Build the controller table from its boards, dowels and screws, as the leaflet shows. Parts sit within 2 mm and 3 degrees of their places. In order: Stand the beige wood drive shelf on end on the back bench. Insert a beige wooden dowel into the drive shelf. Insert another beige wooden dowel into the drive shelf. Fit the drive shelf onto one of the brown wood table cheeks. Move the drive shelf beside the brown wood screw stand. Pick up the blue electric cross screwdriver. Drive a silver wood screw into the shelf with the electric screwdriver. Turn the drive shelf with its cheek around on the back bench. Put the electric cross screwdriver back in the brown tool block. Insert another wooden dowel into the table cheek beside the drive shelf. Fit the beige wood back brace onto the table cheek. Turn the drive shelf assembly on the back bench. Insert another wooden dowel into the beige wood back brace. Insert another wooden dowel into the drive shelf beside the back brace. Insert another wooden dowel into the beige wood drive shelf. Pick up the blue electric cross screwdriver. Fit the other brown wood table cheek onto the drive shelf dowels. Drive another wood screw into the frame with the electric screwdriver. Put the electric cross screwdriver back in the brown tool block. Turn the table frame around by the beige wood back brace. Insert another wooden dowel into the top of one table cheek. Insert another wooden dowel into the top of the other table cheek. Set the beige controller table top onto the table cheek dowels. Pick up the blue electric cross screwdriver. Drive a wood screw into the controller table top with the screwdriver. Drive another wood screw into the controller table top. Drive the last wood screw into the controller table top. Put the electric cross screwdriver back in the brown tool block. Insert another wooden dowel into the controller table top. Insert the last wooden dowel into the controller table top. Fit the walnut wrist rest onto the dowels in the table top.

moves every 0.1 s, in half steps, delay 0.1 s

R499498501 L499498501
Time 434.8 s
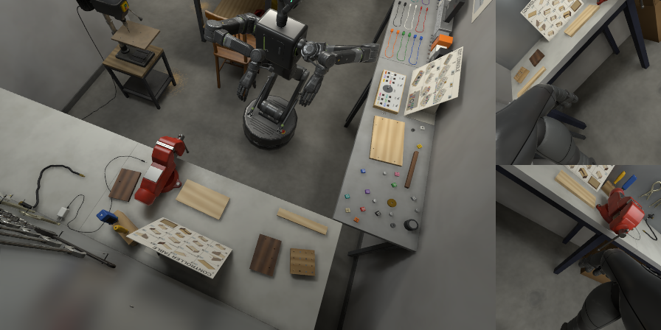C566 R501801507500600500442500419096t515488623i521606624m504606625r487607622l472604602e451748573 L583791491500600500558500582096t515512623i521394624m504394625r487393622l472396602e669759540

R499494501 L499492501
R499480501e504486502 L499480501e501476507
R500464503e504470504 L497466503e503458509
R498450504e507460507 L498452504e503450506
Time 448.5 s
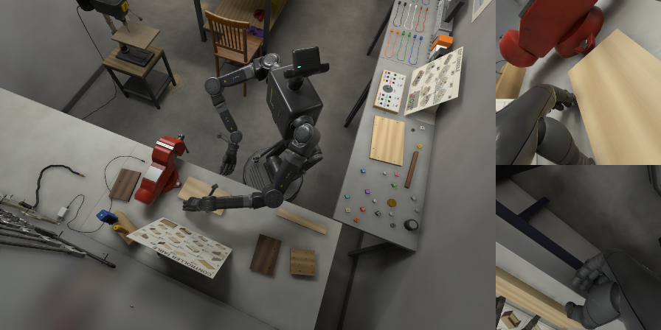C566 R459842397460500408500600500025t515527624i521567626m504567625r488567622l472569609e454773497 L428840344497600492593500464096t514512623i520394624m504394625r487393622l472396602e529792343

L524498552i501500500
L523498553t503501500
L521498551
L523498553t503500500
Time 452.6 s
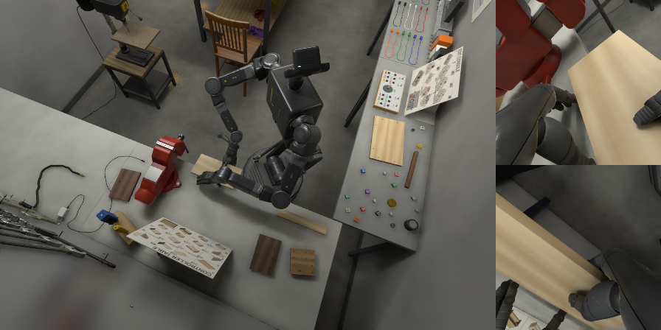C566 R459841397460500408499600500008t515541623i521564625m504564625r488565622l473565609e454773496 L444840379497600492594500465096t515513623i521397625m504394625r487393622l472396602e539800344

Li500497499
hold
L500488497
L496472490
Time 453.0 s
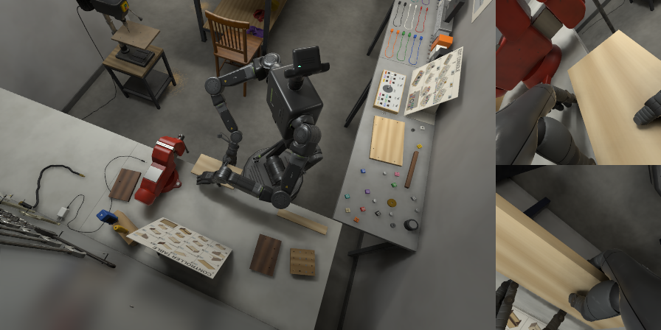C566 R459841397460500408499600500008t515540623i520564625m504564625r487564622l472565609e454773496 L444840379497600492593500465096t515513623i521395625m504394625r487393622l472396602e539800344

L503456483
L517446481
R500488503 L540438481
R500470503 L557430482
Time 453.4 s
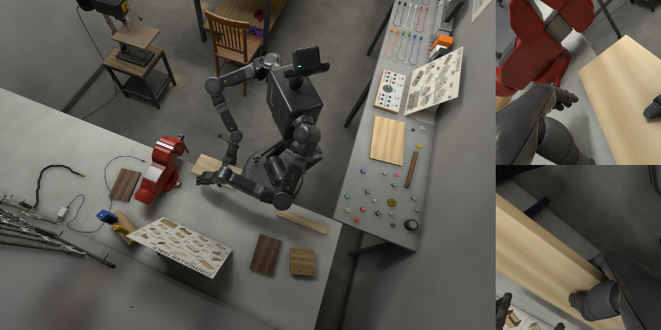C566 R459841397460500408499600500008t515541623i520564625m504564625r487564622l472565609e454773496 L446831375497600492594500465096t515513623i521395624m504394625r487393622l472396602e540796341

R501454501 L567428481
R501446501 L570428481
R501446501t504537476i500474489r501494498l500499500 L567432483
R500454503 L563436488
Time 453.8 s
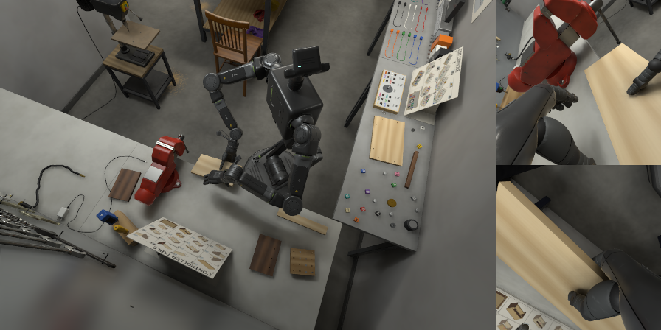C566 R459832397460500408500600500008t518543622i521567625m504564625r487562621l473561608e453767497 L459816371496600492594500465096t515513623i521395624m504394625r487393622l472396602e549789333

R500470503t500535478i497471488m501488495 L551448490
R501486501 L536462491
L518478496
Rt497536478r500497499l500499500 L508490500
